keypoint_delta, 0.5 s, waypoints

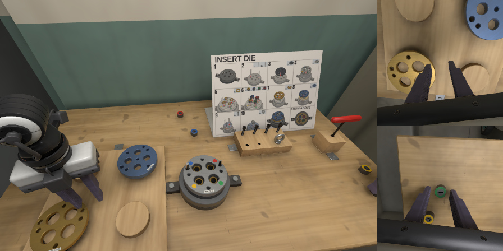R 557 476 246, 0 100 0, -100 0 -1, 42. L -247 430 195, 0 100 0, 93 0 37, 38. Base. Camera 500, 0 68 73, 100 0 0

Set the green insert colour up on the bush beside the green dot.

R500510499458500501542500501 L500500500
